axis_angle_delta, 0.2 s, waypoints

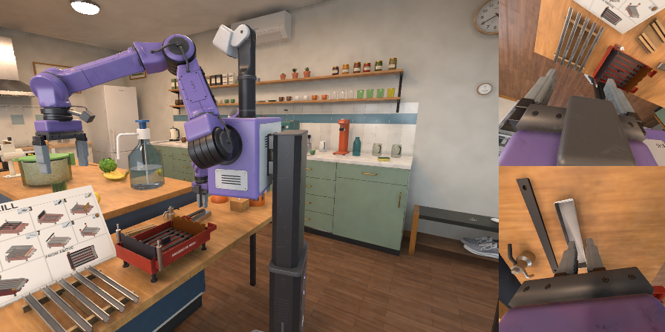R 376 -231 86, -1 0 -100, -99 13 1, 20. L 447 380 406, 0 0 -100, 0 -100 0, 94. Base. Camera -255 868 540, 32 -93 -20, -95 -32 -1

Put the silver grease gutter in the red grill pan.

right position: 0.1 0.4 -1.0; rotation: 0.38 0.79 0.48 0.1
left position: 0.0 0.0 0.0
base: 0.0 0.0 0.0
